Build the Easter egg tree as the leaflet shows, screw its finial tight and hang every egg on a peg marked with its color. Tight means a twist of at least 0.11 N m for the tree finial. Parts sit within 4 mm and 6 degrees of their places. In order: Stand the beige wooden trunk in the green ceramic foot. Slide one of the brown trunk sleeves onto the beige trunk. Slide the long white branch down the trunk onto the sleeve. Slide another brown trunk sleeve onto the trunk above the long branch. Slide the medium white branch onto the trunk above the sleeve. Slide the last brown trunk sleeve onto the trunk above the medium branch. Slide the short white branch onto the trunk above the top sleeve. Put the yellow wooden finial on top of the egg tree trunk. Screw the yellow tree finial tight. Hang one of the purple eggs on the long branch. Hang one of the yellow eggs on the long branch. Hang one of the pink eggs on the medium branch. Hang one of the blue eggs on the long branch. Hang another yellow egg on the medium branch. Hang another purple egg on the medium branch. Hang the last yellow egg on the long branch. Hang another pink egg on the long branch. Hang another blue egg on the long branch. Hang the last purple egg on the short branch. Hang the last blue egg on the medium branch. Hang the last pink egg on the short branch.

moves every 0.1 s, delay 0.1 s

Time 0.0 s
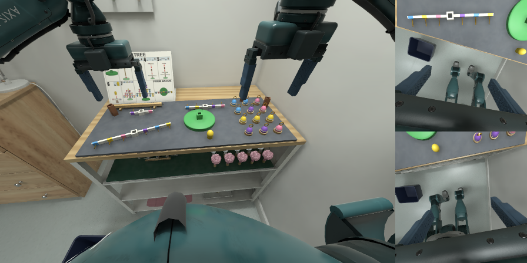C544 R539542324500600499599500515110e603520306 L445551337500600500599500516110e395526290

hold
B504502497
B513508489
B526515480
B537521471
B546525464
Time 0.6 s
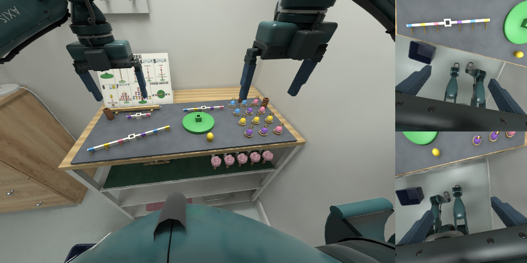C544 R539542324500600500599500515110e603521305 L445551337500600500599500516110e396526287

B551527460
B551527459
B548526462
B541523468
B531517475
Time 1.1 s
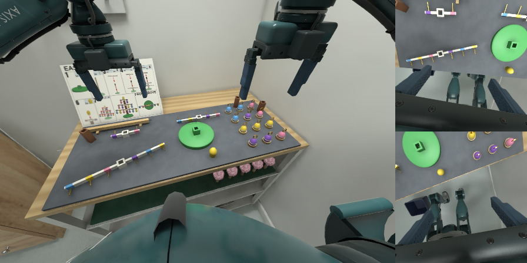C544 R539542324500600499599500515110e604520304 L445551337500600500599500516110e396526286

B519510484
hold
hold
hold
hold
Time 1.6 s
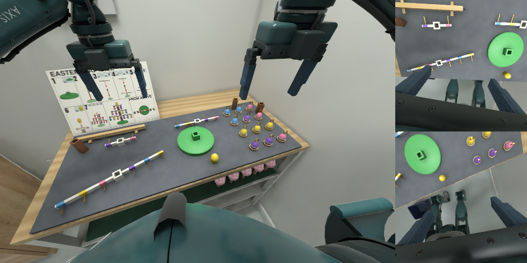C544 R539542324500600499599500515110e603520306 L445551337500600500599500516110e395526290

hold
hold
hold
R499502497497503502460e503499497 L509501504497498497460e506496504
R497505495493506505460 L519503509493495494460e513492507
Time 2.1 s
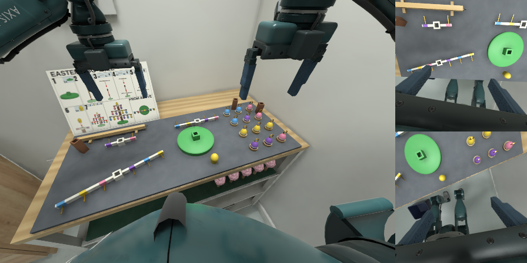C544 R539542324500600499599500515110e603521306 L446551337500600499599500517110e395526290

R496508493489508507460 L529504514491493491460e520491511
R495509491487509508460 L535504517490491488460e525490513
R495509490487510509464 L535503518489490487460e527494514
R494508490486511509500 L535502518490490487460e528500515
R495507491486511508500 L536501519491490487468
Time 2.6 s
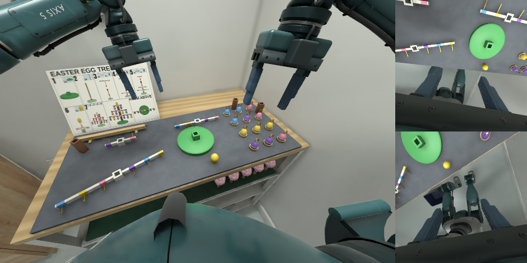C544 R536546319484596479599515496069e607524304 L462553345522596483593485533065e406521296

R494507492486510508500 L536500519492489486500
R494506492487510508500 L534499519493489486500
R495505493487511508500 L533497520494489486500
R495504493486511508500 L532495520495488486500
R495504494486511508500 L531494520496488486500
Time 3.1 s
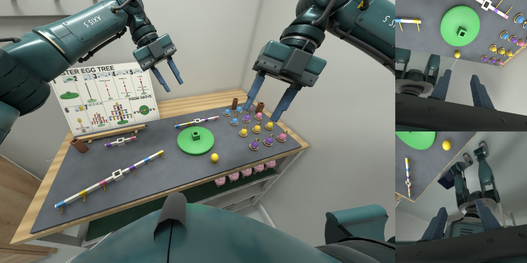C544 R533550315464585460592525471056e611530301 L481552356550584478578468554038e421526303

R495503495486511507500 L530493521497487486500
R496502496486511507500e510507489 L529491521498487486500
R496500497486511507500e509504489 L527489520499487486500
R496499497486511506500e508505490 L525488520500486486500
R496499499486511506500e508507490 L523488520501486486500
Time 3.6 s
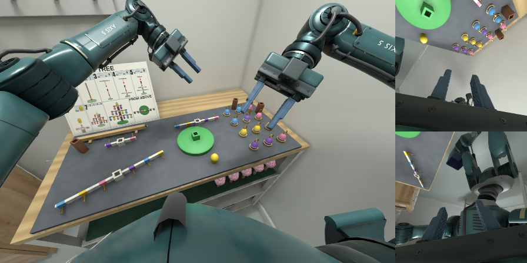C544 R531551312445566449580525445056e616535295 L497547368574567489552454572038e430530306

R497498500486511506500e508509490 L521488520501486486500
R497498501486511505500 L518487521500486486500
R498498502486512505500 L517487521499486487500
R499498503485511505500 L515487521499486487500
R500497503485511505500 L514486520499486487500
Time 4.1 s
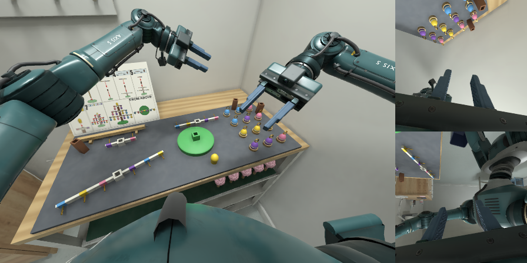C544 R529550313428546448563514424056e621540290 L507541379588546511518445581038e430534306

R500497505486511505500 L511487520498486486500
R500498506485511505500 L508486521497486486500
R501498507485511505500 L506486521496486487500
R502498508485511504500 L505486521496486487500
R503497508485511504500 L502487520496486487500
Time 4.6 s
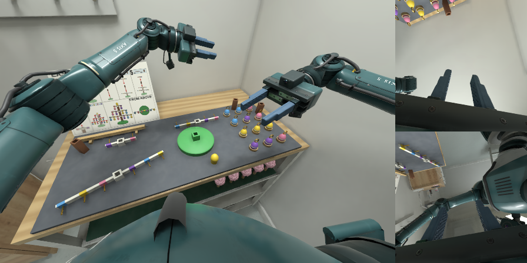C544 R530549316414525455546495411056e624542284 L512533391591524533483449584038e430538307

R504498509485511504500 L499488521496486487500
R505499510485510504500 L497490521496486487500
R505500511484510504500 L496490520495487487500
R506501511484511505500 L494491519495487487500
R507501511485511505500 L493493519495486487500
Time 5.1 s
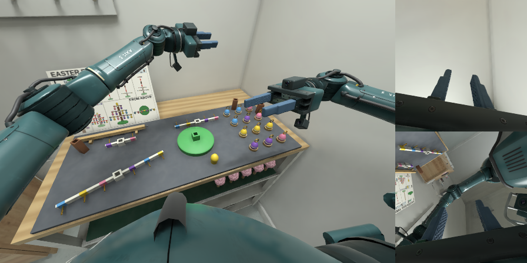C544 R532548321405507468528471409056e627544278 L511527402583506555450464579038e431541307

R508501512485510504500 L491495518495486487500
R509502513484510504500 L488495518495486488500
R510504513484510504500 L486497518494486488500
R511504513484510504500 L486498517494486488500
R511504513485510504500 L485501516494486488500
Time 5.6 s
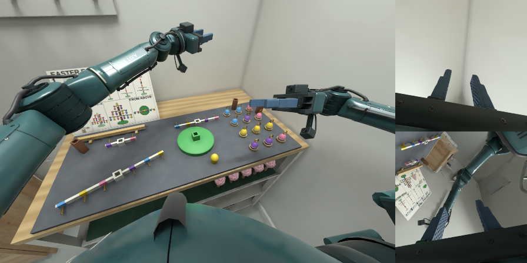C544 R537550328401493488514446417056e629544272 L505525412566495575425486565038e430540307

R512504513485510504500 L483502515494486488500
R512504514484510505500 L480504514494485489500
R512503516484510505500 L478506512494485490500e507472496
R512503516485510505500 L476508511494484491500
R512502517485510505500 L475511511493484491500
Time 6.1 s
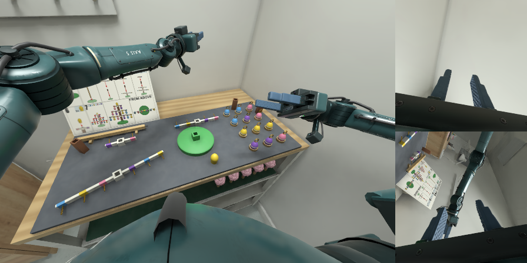C544 R543551336402484510505424435056e631543266 L494526419542491590410510542038e431526305

R512501518485510505500 L475512508493484491500
R512501520485510506500 L474514506493484492500
R511500521485510506500 L473515505492483492500
R512499521485510506500 L473516503492483492500e502501500
R512497522486511507500 L473518501492483493500
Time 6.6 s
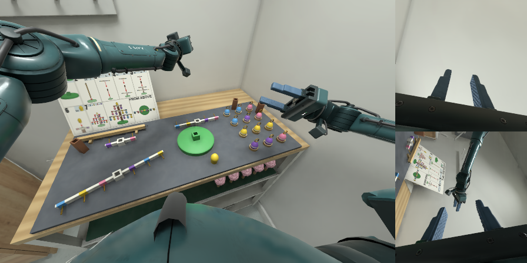C544 R549552347408481533504409458056e631543263 L480533422511499599405529511038e436519304

R511497523486511507500 L471520500492484494500
R511497524486510507500 L472520498492484494500
R512497524486510507500 L472520497492483494500
R512497523485510507500 L474520495492483494500
R511498521485510507500 L475521492491483495500
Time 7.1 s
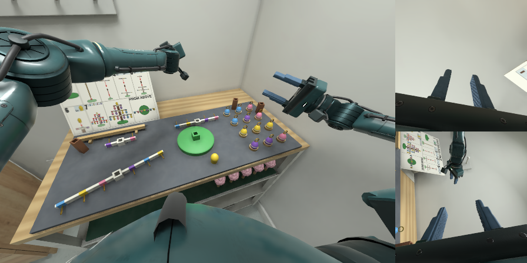C544 R556550360419482556510402483056e631542263 L464543421481514597411539477038e436521305

R511499520486510508500 L475521489490484496500
R510499519485510508500 L476522487490484496500
R510500518485509508500 L477522484490484497500
R510501517485508508500 L479522482489484498500
R511502516485508508500 L480523480489484498500
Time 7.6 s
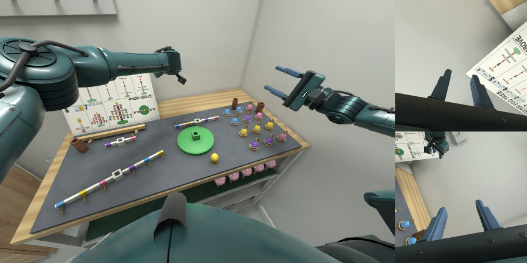C544 R561550370432490573524403508056e631542264 L451555414455533583426538445038e437524305

R510502515485508509500 L480524478489484498500
R508503513485508509500 L477524476489484498500
R507503511485507508500 L475524475489484497500e498503501
R506503509486506507500 L475522477491486497500
R506503508488506507500 L476519479493487498500
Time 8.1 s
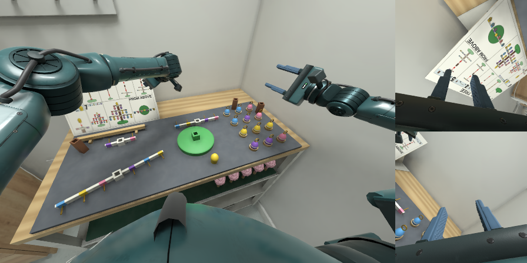C544 R566551378444503583541414530056e631543266 L439568401436550558448527419038e436527306

R505504506488505507500 L474521479493486498500
R504505505486505507500 L471523477492485497500
R503506504484505508500 L466524475492483496500
R502507502483505508500 L463526474493482496500
R502507501484505508500 L463526474494482496500
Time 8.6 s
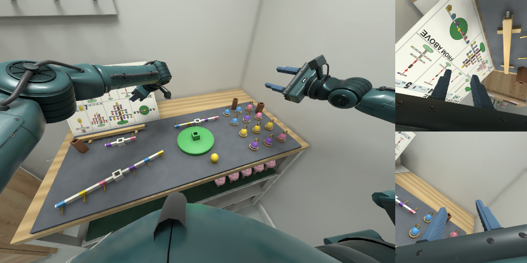C544 R568554380452518586556432546056e631543267 L423581388426560530475518405038e430531306

R501507500484504508500 L463526474494482496500e486512499
R500507499484504508500 L462526474494482496500e487510498
R499507498483505508500 L460526473494482496500e485513498
R499507497483505508500 L460526473494482496500
R499506497483505507500 L459526474495482496500
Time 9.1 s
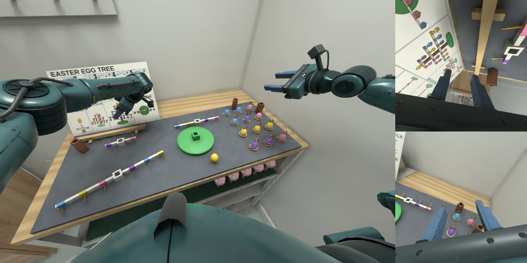C544 R568558380455538581569458558056e630543270 L402595373427568498509507401038e422538305

R500504498486504506500 L466522478496485497500
R500502499493502503500e499496504 L483512489e495508499
R500501500 L496503497499498500500
R500500500500500500500
hold
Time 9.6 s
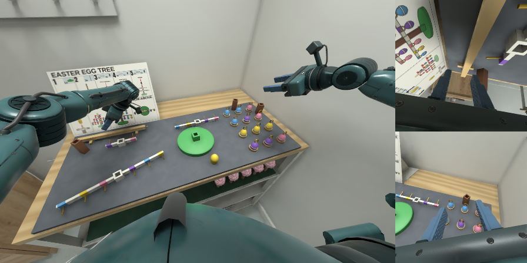C544 R568561379456548576575472560056e629542273 L391604365431570482527502404038e418545304

R500501500497501501500 L497501499500499499500
R500502500491503503500 L490506494499496499500
R500502499485505505500 L486509491499494499500
R500502499483505505500 L491507495499496499500
R500501500484505505500
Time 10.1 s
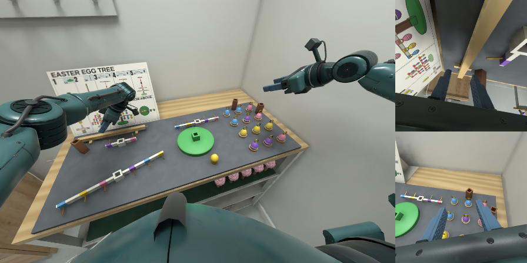C544 R568562379457557570579486560056e628542275 L387606363433571477533500405038e417547303

R500500500487505504500 L501499500
R500500500491503502500
hold
R500500500499501500500
hold
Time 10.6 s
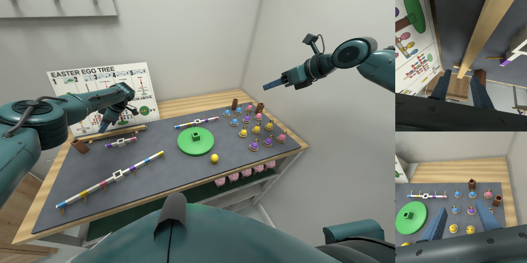C544 R568562379458567562583500556056e626542281 L387606363433571477533500406038e417547303

hold
L494507496
L488514492
L485517491
L486517492500499500500
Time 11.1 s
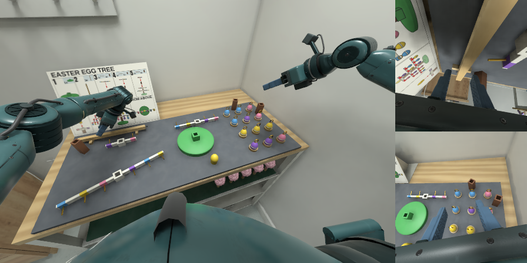C544 R568562379458567562583500556056e626542281 L383610361433571477533500406038e414548302

R501500500 L487515494
L489512496
L493507498
hold
hold
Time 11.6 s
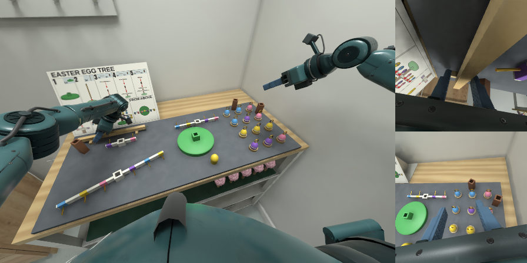C544 R568562379458567562583500556056e626542281 L378616358433571476534500406038e411552300

L501500500500501500462
hold
hold
hold
hold
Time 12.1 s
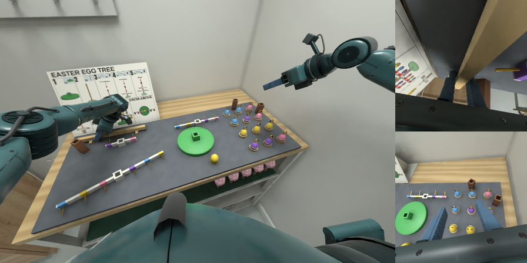C544 R568562379458567562583500556056e626542281 L378616358433571477533500406016e411552300

hold
L500497500
L500485500
L501471500
L508462502501499497500
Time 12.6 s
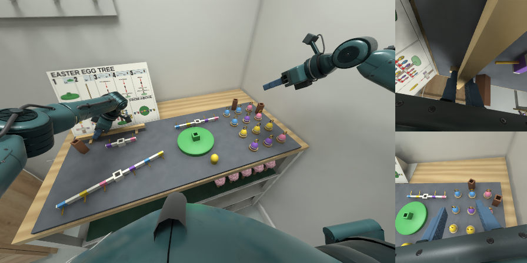C544 R568562379458567562583500556056e626542281 L378612358433571477533500406015e410550300

Re500501500 L518459505502499493500e496472499
L529462509503500489500e501472500
L538467512504500487500
L544471514505500485500
L547472515506500483500
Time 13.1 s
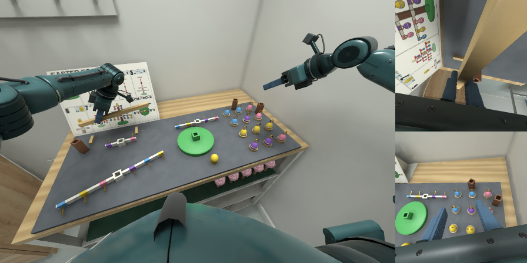C544 R568561379458567562583500556056e626542281 L392592363447582481533500406015e408537300

L546476513506500482500
L544480511506500482500
L543486509506500482500
L540491507506500482500e498494498
L537497504506500481500
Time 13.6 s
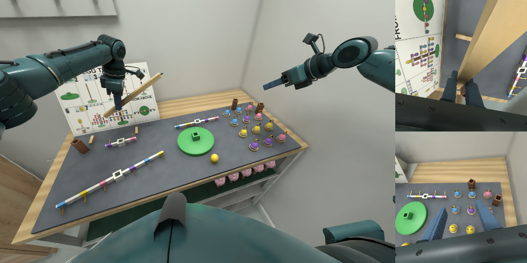C544 R568561379458567562583500556056e626542281 L417581370477597492533500406015e412531301

L535500502506500481500
L534504501505500481500
L534505499505500482500
L537506497506500482500
L540504495506500481500
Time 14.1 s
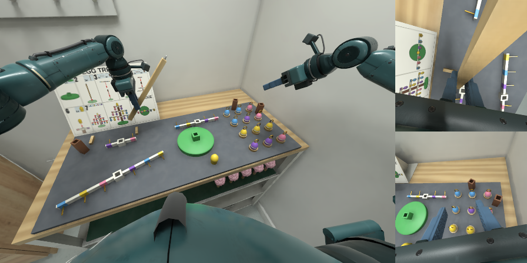C544 R568562379458567562583500556056e626542281 L436582370511599504533500406015e406534298

L544503492506500481500e485512493
L549502489506500482500
L553500486506500482500
L554500485506500482500
L555498484505500483500e496514497
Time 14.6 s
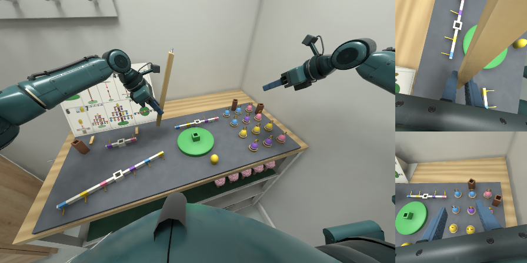C544 R568562379458567562583500556056e626542281 L463584366543589515533500406015e399542295

L555498483505500484500e499512499
Re499499500 L551498484505501485500
L544500487504501487500
L534506492503500491500
L523513497501500496500
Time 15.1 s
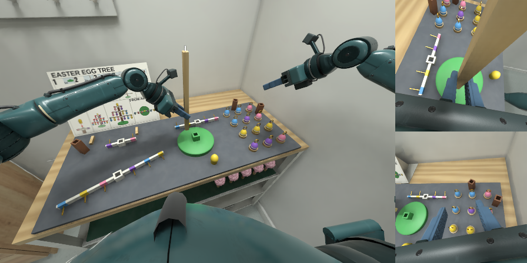C544 R568562379458567562583500556056e626542281 L490583358565573522533500406015e399549294

L511509500501500498500
hold
L499500500500500500500
hold
hold
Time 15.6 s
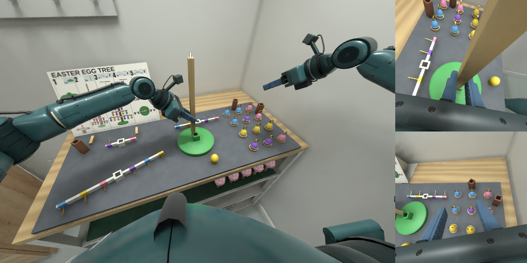C544 R568562379458567562583500556056e626542281 L494586358567571523533500406015e401552295

L500500500
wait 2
L501501500
L503502499
L504503499
L505503499
L505503500
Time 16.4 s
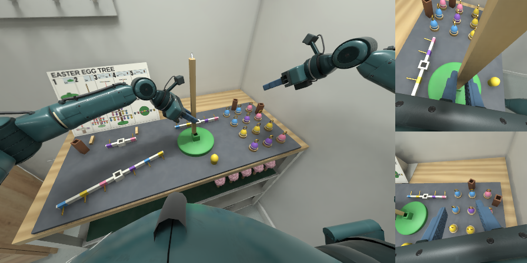C544 R568562379458567562583500556056e626542281 L495587358567571523533500406015e402552296

L503504500
L501505500
L500505500
L500505500
L500505500
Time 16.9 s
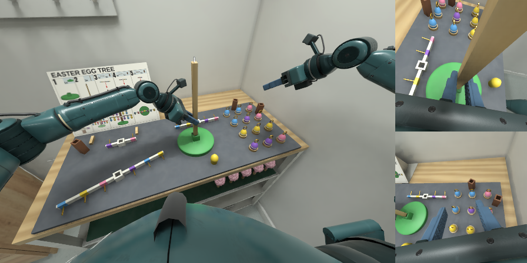C544 R568562379458567562583500556056e626542281 L496589358567571523533500406015e403554296

L500506500
L500506500
L500506500
L500505500
L500505500
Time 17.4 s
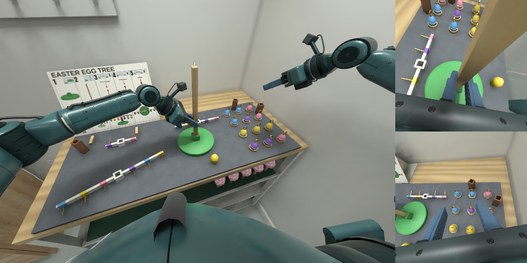C544 R568562379458567562583500556056e626542281 L496593358567571523533500406015e403555296

L500506500
L500506500
L500506500
L500506500
L500505500
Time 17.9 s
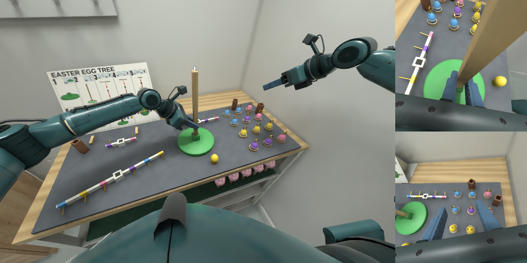C544 R568562379458567562583500556056e626542281 L496596358567571523533500406015e403557295

L500504500
L500503500500501500500
hold
hold
L500500500
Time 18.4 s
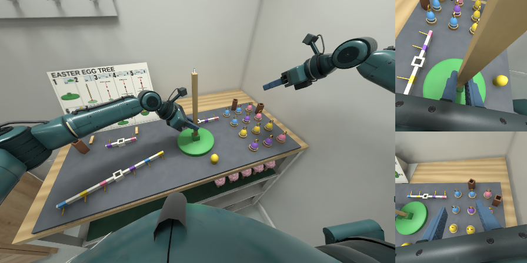C544 R568562379458567562583500556056e626542281 L496597358567570523532500405015e403558296

hold
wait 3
L500500500500500500519
hold
hold
hold
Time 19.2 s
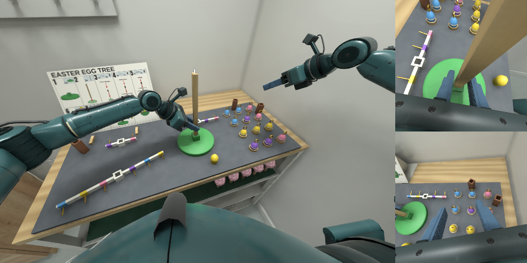C544 R568562379458567562583500556056e626542281 L496597358567571523532500405031e403558295

hold
hold
L494500498
L481499494
L468496490500498500500
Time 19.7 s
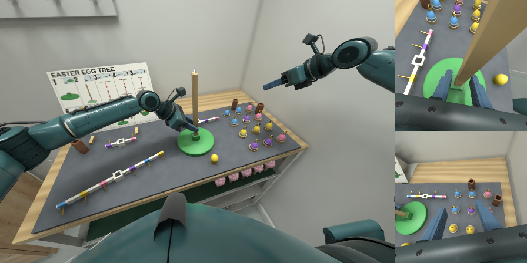C544 R568562379458567562583500556056e626542281 L494597357567571523532500405034e402558295

L458493487500495500500
L456493487499492501500
L461495490498488501500e471488476
L464495493497485501500
L463495494497483501500
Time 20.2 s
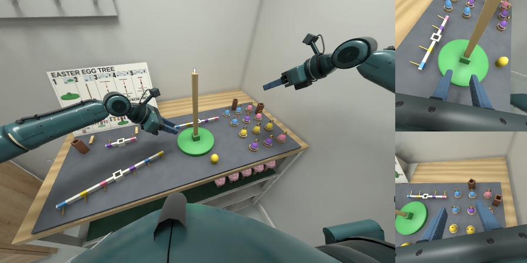C544 R568562379458567562583500556056e626542281 L473593351562572532547499411034e386555282

L462496493498482502500
L461495493498481502500
L461495493498481502500
L462495493498482501500
L461495492497481501522
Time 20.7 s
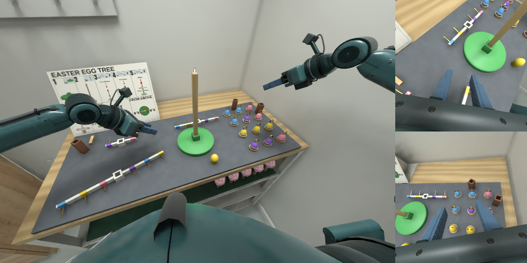C544 R568562379458567562583500556056e626542281 L452591347546575548574498433034e375550268

L460496492497481502500
L461496492498481502500
L461495492498481501500e491491477
L460495491497482501500
L460495491497482502500
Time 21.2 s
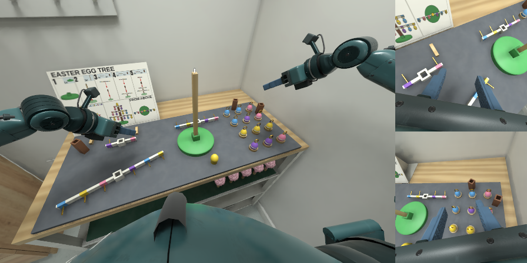C544 R568562379458567562583500556056e626542281 L430588342525578558593497464056e368546254

L460495491498481502500
L461495491498481502500
L461496491498481502500
L460495491497481501500
L464496491498483501500
